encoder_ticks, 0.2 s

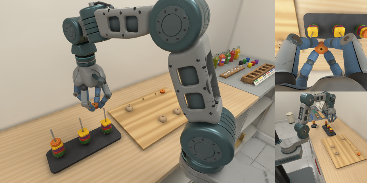R joints -14 -7 16 89 1 76 -24, 587 177 176, 0 0 -100, 72 69 0, 25, tips 0 -22 156, 22 0 156, 0 22 156, -22 0 156. Torso joints 581. Base. Camera 115 343 516, 67 -53 -52, -62 -78 -1
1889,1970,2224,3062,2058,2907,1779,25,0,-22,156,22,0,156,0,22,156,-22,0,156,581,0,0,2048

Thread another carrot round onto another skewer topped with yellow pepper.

1846,1961,2256,3025,2050,2911,1839,11,0,-13,152,7,0,149,0,7,149,-7,0,149,581,0,0,2048
